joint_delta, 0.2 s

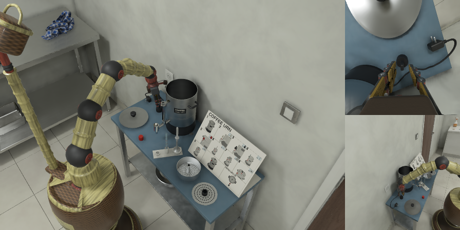R joints -7 37 17 76 -12 43 -121, 748 49 70, 12 -13 -98, 69 72 -1, 40. Torso joints 103. Base. Camera -473 -905 1557, 57 39 -72, 57 -82 0

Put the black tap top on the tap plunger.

R500503504501498491503486 B500500500
